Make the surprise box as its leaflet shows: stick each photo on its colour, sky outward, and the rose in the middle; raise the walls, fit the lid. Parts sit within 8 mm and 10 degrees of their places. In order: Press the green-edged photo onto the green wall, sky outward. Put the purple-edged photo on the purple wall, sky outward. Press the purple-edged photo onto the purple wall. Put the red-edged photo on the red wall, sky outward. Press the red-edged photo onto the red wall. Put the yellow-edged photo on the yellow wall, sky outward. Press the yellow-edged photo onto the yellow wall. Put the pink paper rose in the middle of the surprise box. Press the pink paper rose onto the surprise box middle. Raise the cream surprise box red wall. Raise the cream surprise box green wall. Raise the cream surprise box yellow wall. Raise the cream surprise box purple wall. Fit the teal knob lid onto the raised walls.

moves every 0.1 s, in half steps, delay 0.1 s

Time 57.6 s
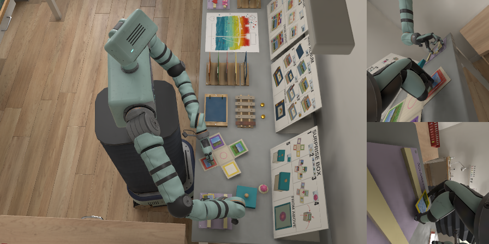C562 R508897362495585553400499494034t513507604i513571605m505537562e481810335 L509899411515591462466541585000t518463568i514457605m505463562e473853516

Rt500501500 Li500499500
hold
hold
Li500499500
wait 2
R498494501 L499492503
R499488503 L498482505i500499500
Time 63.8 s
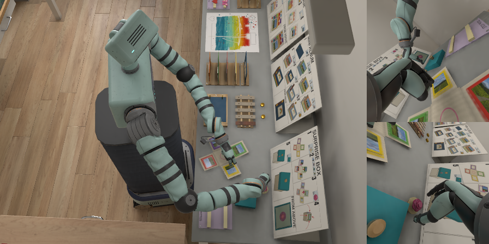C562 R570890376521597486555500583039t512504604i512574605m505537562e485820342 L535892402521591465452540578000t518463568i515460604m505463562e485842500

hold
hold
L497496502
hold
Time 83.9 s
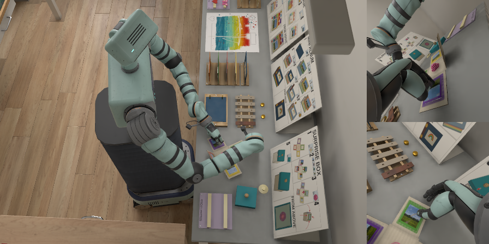C562 R556891427451585518585542532031t512518605i520561606m505561605e492845377 L522898433528591469439542567000t518463568i515465603m505463562e468855530

R493520499499494498500
R490510499
R487502498
R486498496 Li502508496
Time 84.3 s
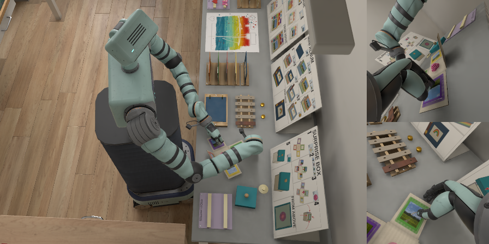C562 R554895426451585516584542535031t512518605i520561606m505561605e491847377 L522898433528591469439542567000t518463568i515465602m505463562e468855530

R489496497 Li502507496
R492492498
R495484498500498500500
R495476498
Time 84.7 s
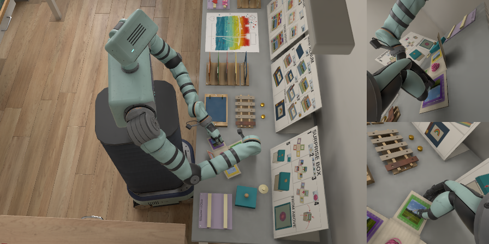C562 R552894425451585516584542535031t512518605i520561606m505561606e489847376 L522898433528591469438542567000t518463568i516467602m505463562e468855530

R492470498500496500500 Li501505497
R489468497500494500500
R486468496501494502500
R483468494501496502500
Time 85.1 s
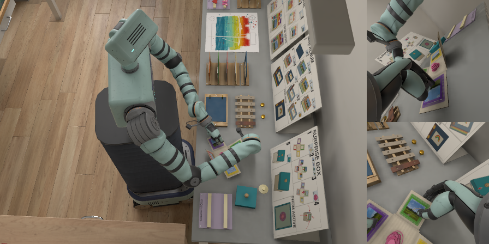C562 R551889425450586515583542538031t512518605i520561606m505561606e490845373 L522898433528591469438542567000t518463568i516466601m505463562e468855530

R479470491498494501500
R475470491498494501500
R468472488500492500500
R461474483501492502500
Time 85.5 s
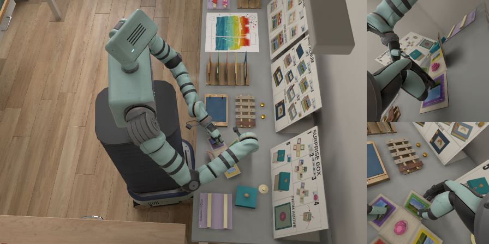C562 R546882422449585512581542541031t512518605i520561606m505561606e489844368 L522898433528591469438541567000t518463568i516466601m505463562e468855530

R452480479501490502500i500499499 Li501506497
R444492478500490500500
R442502478i501499499
R443510477501496502500
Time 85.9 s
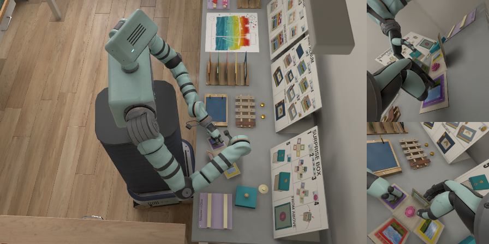C562 R535880417449586509578541546031t512518605i520560605m505561606e482843361 L522898433528591469438541567000t518463568i516467601m505463562e468855530

R453516481
R463518487i500501501
R475514491 Li501505497
R489506497498500501500
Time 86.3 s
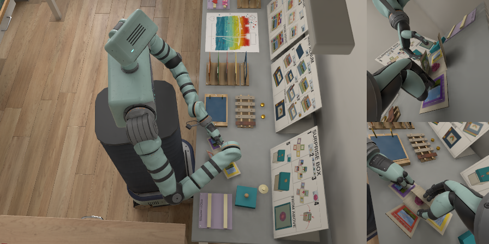C562 R526884413449585509577542548031t512518605i521561605m505561605e471845356 L521898433528591469438541567000t518463568i516467601m505463562e469855530

R510492506
R531482515
R549476523
R562474529
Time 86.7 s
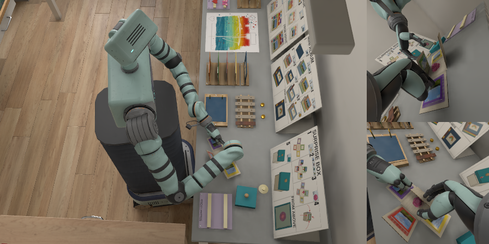C562 R530882415448585508577542548031t512518605i520561606m505561605e475845357 L521898433528591469438541567000t518463568i516467601m505463562e469855530

R567474534
R561476528501496497500 L497502504
R541478512503486489500 L497492504
R518482495505472481500 L498482501
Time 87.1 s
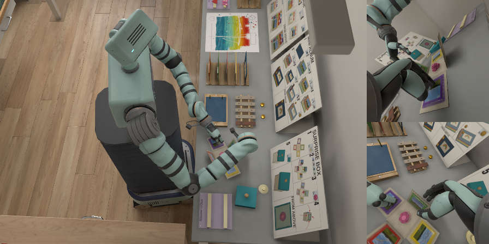C562 R544877421449586507576541550031t512518605i520561606m505561605e488841364 L522898433527591469438541567000t518463568i516468601m505463562e468855530

R497494474509456472500 L503474489498498497500i499497502
R485504460515444466500 L507478480494498494500i498492505
R483504452520438466500 L509492472491498491500i498491505
R483500452523434467500e464496468 L509508472491498491500i499493503
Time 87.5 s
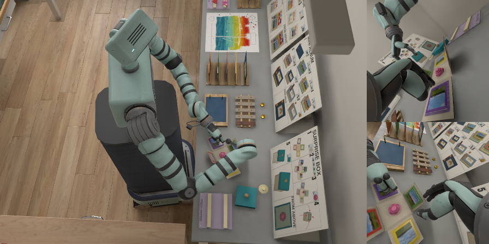C562 R544877413470596500555517582031t512518605i520561606m505561605e483840357 L523894429531589466439546565000t518463568i515463603m505463562e468856527

R484498451526434469500e470494471 L505518484
R484500451531436474500 L502520495
R484510451534436479500 L498516501
R486522450536434482500 L497510504
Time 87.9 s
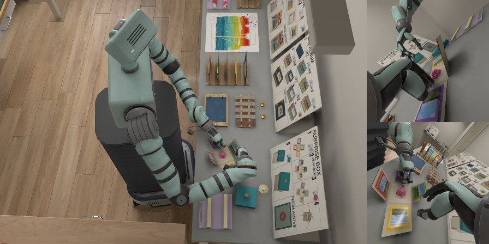C562 R542878403487599511517492598031t512518605i520561606m505561605e478838352 L525898427533588465440548564000t518463568i515461604m505463562e466857523

R489538451535436485500
R492546457533442489500
R493538467526456493500
R495524480516472496500
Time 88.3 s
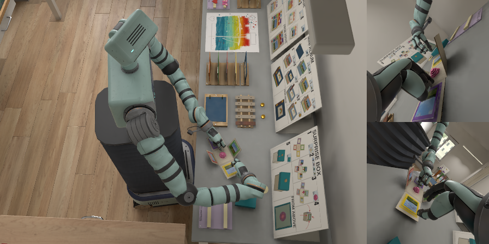C562 R540887393487594531471466590031t512518605i520561606m505561605e485833351 L524899427533587464440549563000t518463568i515460605m505463562e465857523

R496510493506486499500 Li499499500
R497500499 L498502501
hold
hold
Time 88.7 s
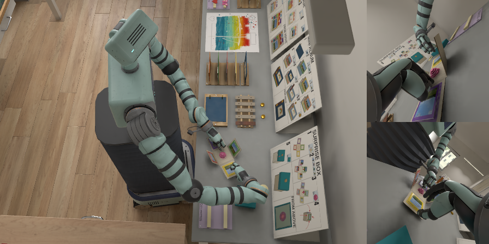C562 R539889392485592535463462585031t512518605i520561606m505561605e490832354 L524899427533587464440549563000t518463568i515460604m505463562e465857523

hold
hold
R499496503
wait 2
R497498502
R495504503 Li499498500
R493512504
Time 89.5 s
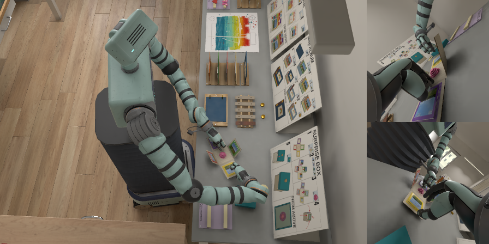C562 R539889392485593534463462585031t512518605i520561606m505561605e490832354 L524899427533587464440549563000t518463568i515461604m505463562e465857523

R491520505500502500500
R491524508
R491520509499502498500 Li499497501
R493510508
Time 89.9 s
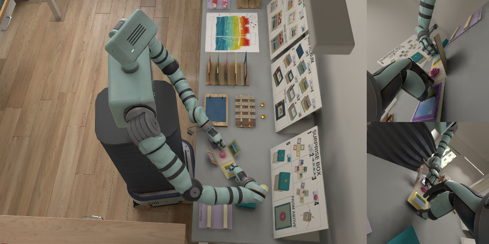C562 R538895393485593535464462585031t512518605i520561606m505561605e489834356 L524899427533587464440549563000t518463568i515460604m505463562e465857523

R494502510 Li499496501
R495498512 Li499498500
R496492509
R497488506t501502500 Li499497500
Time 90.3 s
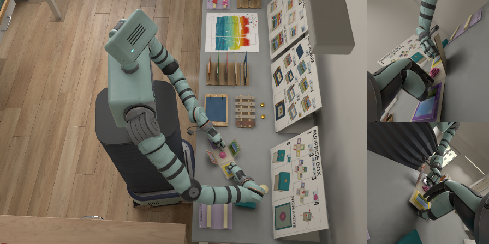C562 R537896395486593534464463586033t512516605i520561606m505561605e488835356 L524899427533587464440549563000t518463568i514460605m505463562e465857523

R495478507 Li499497500
R494470510
R493468513t501505499
R493468516e488504495
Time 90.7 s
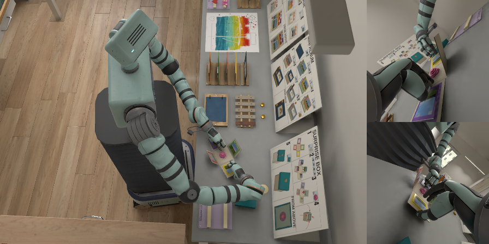C562 R536891396486593534464463586034t513515605i520561606m505561605e486834353 L524899427533587464440549563000t518463568i514460604m505463562e465857523

R490468519t501506499
R488470523500500500500t500506499 Li499496500
R487474530495500498500t500507499 Li499496500
R484478537489500497500 Li499496500
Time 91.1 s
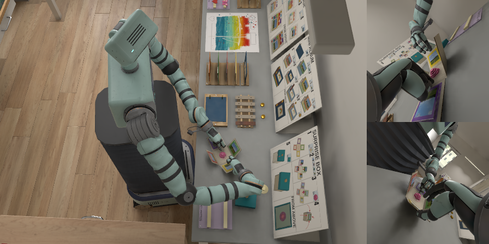C562 R535884400487593533464465586032t513516604i520561606m505561605e483835351 L524899427533587464440549563000t518463568i514460604m505463562e465857523

R481486545483500494500 Li499496500
R479494548478500489500 Li499495500
R480510546476500490500t500500501
R483526539479500491500t500499501 Li499495501
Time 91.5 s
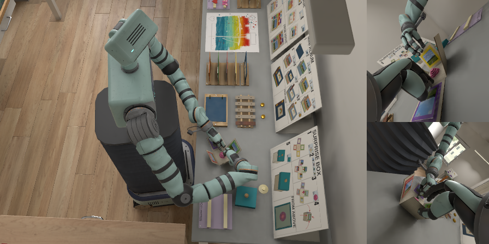C562 R531883408491597521463477590027t513521604i520561606m505561605e481836351 L524899427533587464440549563000t518463568i514460605m505463562e465857523

R490534526487500493500t500498501 Li499495501
R494536515494500497500t500498500 Li499494501
R497534506t500498500 Li499494501
R497526504 Li499494501
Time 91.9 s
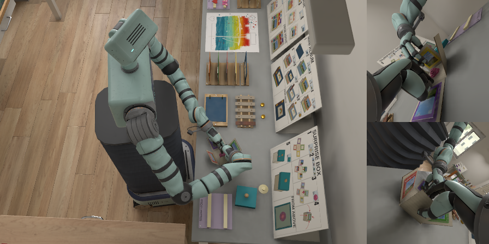C562 R529891413496599510462489592029t513519605i520561606m505561605e480840355 L524899427533587464440549563000t518463568i514459605m505463562e465857522

R498516501t500499500 Li499494501
R498510501 Li499494501
Li499494501
Li499494501
